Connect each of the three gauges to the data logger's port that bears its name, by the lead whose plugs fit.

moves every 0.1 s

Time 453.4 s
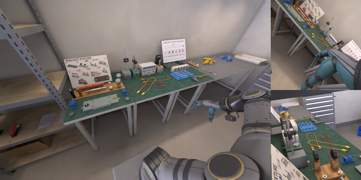C540 R593604326500600500458500591080t513490603i520589604m505590605e547558252

R500500501
hold
Ri501500500
Rm501500500
Ri502500500m502500500
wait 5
Re497498503
Re494496507
hold
hold
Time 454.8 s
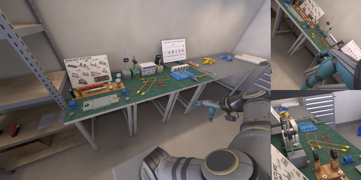C540 R593604326500600501458500591080t513490603i520589604m505590605e546557253

hold
hold
B502498500
B509493499
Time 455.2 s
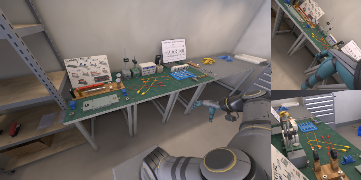C540 R593604326500600501458499591080t513490603i520589604m505590605e546557254

B518486499
B527478498
B535471497
B542465496
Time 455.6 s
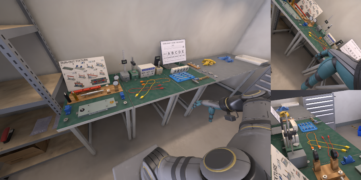C540 R592604326500600501458500591080t513490603i520589604m505590605e545557252

B548461496
B552458496
B555456496
B556455496
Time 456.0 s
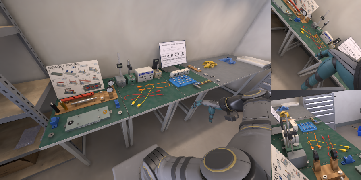C540 R592604326500600500458500591080t513490603i520589604m505590605e545557250

B556455496
B553457496
B549460496
B543465496
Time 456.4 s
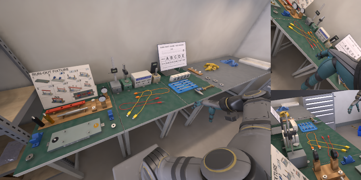C540 R593604325500600500458500591080t513490603i520589604m505590605e545557250

R499499500 B536471497
B529477498
B520484499
B511491499
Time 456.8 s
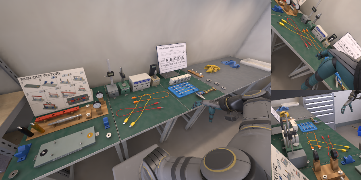C540 R592604325500600500458500591080t513490603i520589604m505590605e546557252

hold
hold
hold
hold
R499500502i500499500
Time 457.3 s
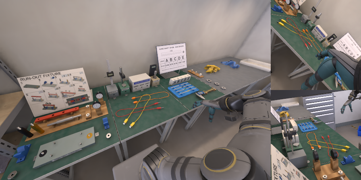C540 R592604326500600500458500591080t513490603i520589604m505590605e546557254

R494501506t500506501i500491501m500494500
R487503512499500501500t500511501i500486501m500488500
R474507522499500503500t500511501i500486501m500488500
R462510532498501504500t500512500i500488500m500488500
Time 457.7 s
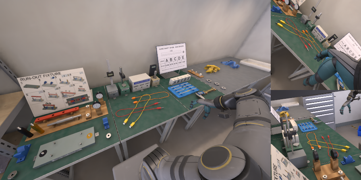C540 R587605330498600500458500591063t513500605i520574606m505578605e545556255

R451513542498501505500t500511500i500496500m500489500
R444514548498501505500t500505500i500496500m500495500
R441515551498501506500t500505500m500495500
R440516551497501506500t500512499i500493499m500495499
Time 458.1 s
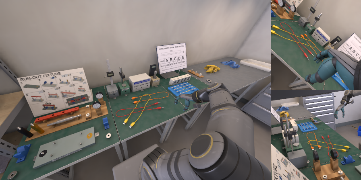C540 R569610345492600497459500591049t513508605i520569606m505570605e542554260

R440516551497501506500t500501500i500499500m500498500
R439516551498501506500t500510499i500495499m500494499
R439515551498502506500t500496500i500502500m500501500
R439515551498502506500e441500560
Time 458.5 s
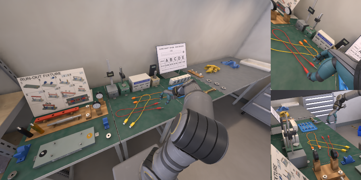C540 R551615360486599493460500592038t513515604i520566605m505566605e534552273

R440515552498501506500
R440517552498501506500
R441518551498501507500
R440516551498501507500
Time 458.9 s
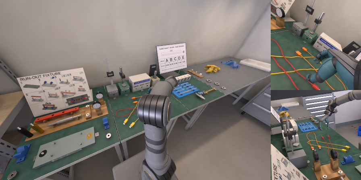C540 R530620376479597490461501592045t513510604i520568605m505568605e516555292

R440516551498501507500
R440516551498501506500
R442517549499502506500e477528535
R446519545499501506500e480529533
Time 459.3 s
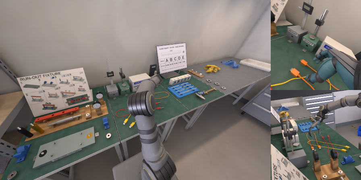C540 R508627395472595487463501593045t513510604i520568605m505568605e507563305

R460523533e485525526
R477526520500500503500
R491520508
hold
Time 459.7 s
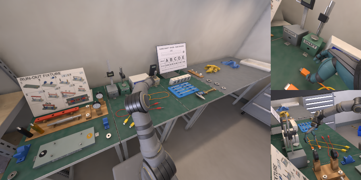C540 R499635402468594487463500593045t513510604i520568605m505568605e503571313

hold
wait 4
R501499501
hold
hold
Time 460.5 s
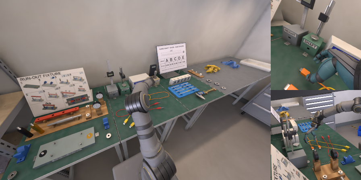C540 R499635402468594487463500593045t513510604i520568605m505568605e503571313

hold
R500510500500501500500t500504500i500497500m500498500
R500521500t500506500i500495500m500496500
R500529501m500496500
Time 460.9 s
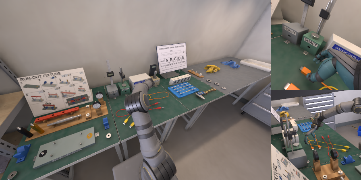C540 R499639402468594487463500593039t513514604i520565605m505566605e503571313

R500529501t500505500i500495500m500496500
R500524501t500504500i500496500m500496500
R500518500i500496500m500496500
Rt500505500i500498500m500498500
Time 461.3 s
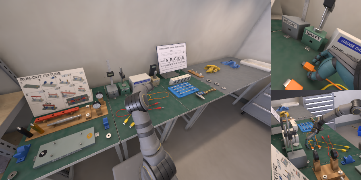C540 R499646402468594488464500593030t513518604i520560605m505561604e503574316

R501505500t502520495i499490498m500491498
Rt503534486i498483495m499484495
Rt503531486i498483495m499483495
Rt499487503i501504501m500504503
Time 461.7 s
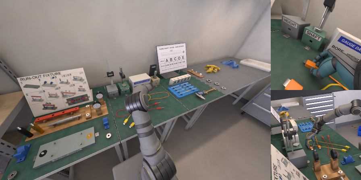C540 R499647402468594488464499593011t513532601i519556604m505555603e503574316

Rt500483503i501505501m500506503
Rt500492503i501501501m500504503
Rt501509498i500495499m500499501
Rt502521495i499490498m500495500
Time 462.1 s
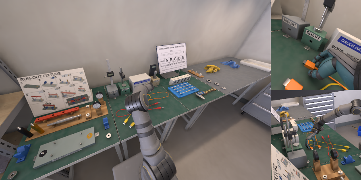C540 R499646402468594488464499593017t513526604i520556605m505555603e503574316

Rt502522493i499490497m500494498
R500503499t502515495i499492498m499493499
Ri498491497m499493498
hold
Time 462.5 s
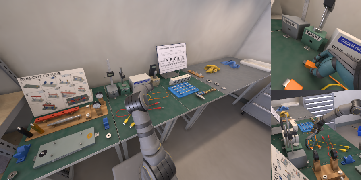C540 R499646402468594488464499593012t513530603i520555605m505555603e503574316

R500502499i498490497m500492498
R500501499
hold
R500501499
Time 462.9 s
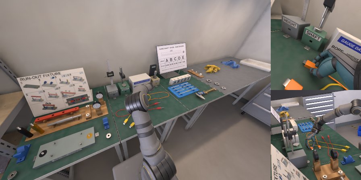C540 R499646402468594488464499593012t513530603i519555605m506554604e503574316

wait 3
R500499500
R500488500
R501476500499501500500
R503463501500505500500e498489488
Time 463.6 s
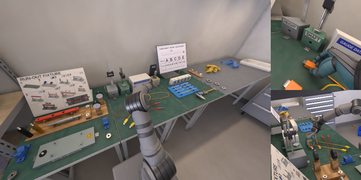C540 R499643402468594488464500593012t513530603i519555605m506554604e503573315

R507460502500511500500
R513467505500520500500
R518478508500529500500
R522489509500535500500
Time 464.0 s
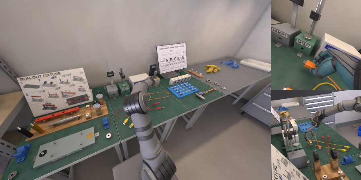C540 R503632404466594494482500598012t513530603i519555605m506554604e502569310

R522494510500537500500
R522497509500537500500e479504490
R522498510500537500500
R522498510500537499500
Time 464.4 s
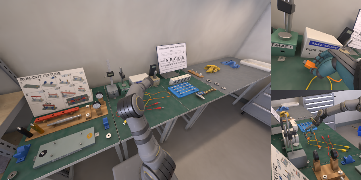C540 R510630407466594508525501597012t513530603i519555605m506554604e496569306

R522498510500537499500
R522498510500537499500
R521499510501538500500t502514495i500491498m499492497
R521499511501538500500
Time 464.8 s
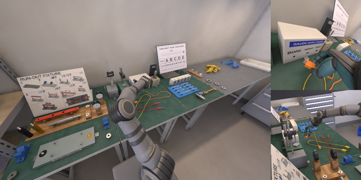C540 R518630411474594521563501577012t513530603i519555605m506554604e486577307

R520501511501537500500e480545518
R517508514500533500500
R511517516500527500500t502515495i498490497
R505524516500517500500t502517494
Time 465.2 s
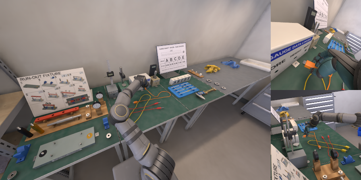C540 R524632416484594530588500547010t513530603i521555605m505552604e482592314

R500525513
R499518508
R499509504
hold
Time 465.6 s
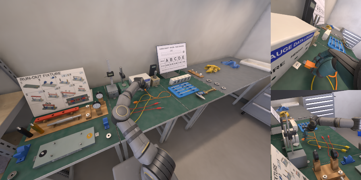C540 R524639419486594531591500541010t513531604i520555605m505552604e482597317

hold
hold
R496500505502506499500
R491500509503511498500
R489501513503513498500
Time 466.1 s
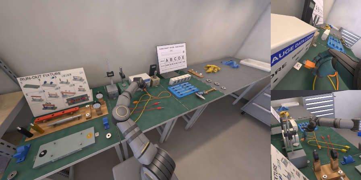C540 R523639420488594533593499536010t513531604i520555605m505552604e482600318

R490501512502510498500
R493501511501506499500
R495500509
hold
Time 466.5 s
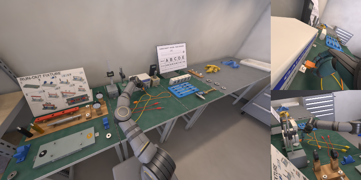C540 R520639424493593535596497527010t513531604i520555605m505552604e485604321

hold
Rt502514494m500495498
Rt502516494m500494498
Rt503517494i498489497m500493498
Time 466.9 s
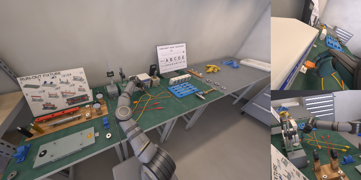C540 R520639425493593535596497527010t512531603i520555605m505552604e485604322

R499500501t503521491i498486496m500491497
R497500503t506533480i497479492m499484492
R495500505t507539474i496476489m499481490
R493500507i496475489
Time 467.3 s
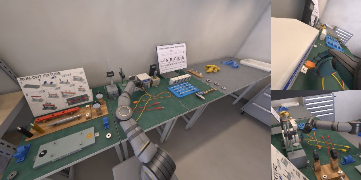C540 R520639425493593535596497527008t511532603i521554606m503552604e485604322

R492501508t508538474m501481490
R489501509t508538474m499480489
R489501510
hold
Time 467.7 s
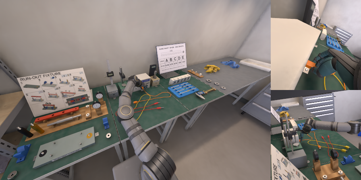C540 R518639427494594535597497526008t512533603i520555606m504552604e487605324

R491501507
hold
hold
R495501505t507536476m500480490
R497500503t506530482i497478491m500483492
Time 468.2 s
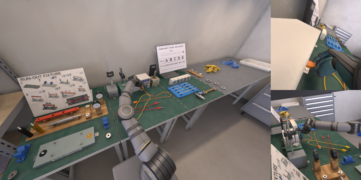C540 R518639427494594535597497525008t512533603i520556606m504553604e487605325

R500500501t504524488i498482494m500487495
R502500499t504517493i499485496m501491497
R502500498t503511496i500489497m502494498
R502500498t502509497i499490497m502495498
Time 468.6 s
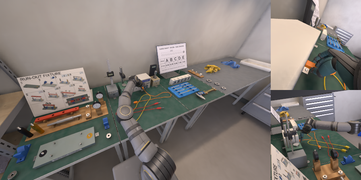C540 R519639426493593536596497527010t512531604i520555606m504552605e487604323

Rt502508498i499491498m501496499
Rt501505499i500493498m501498499
Rt500504499i499494499m500498500
hold
Rm500499500
hold
Rt500502499i499496498m500500499
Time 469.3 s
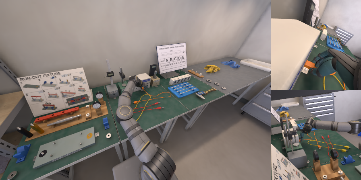C540 R519639426493593536596497527012t513529604i520555606m505552605e486604322

R501500499t500496500i500500499m500503500
R501500498t500492500i500502499m500505500
R501497497t500492500i500502499
R502487494i499502499m500503500
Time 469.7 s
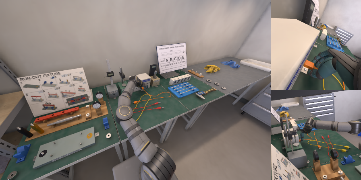C540 R519639426493593536596497527022t513522604i520557605m505557605e486604322

R503476490500497500500e492490490
R500472483500488500500t500499500e485479481
R497476477500478500500
R493486474499470500500i500500501
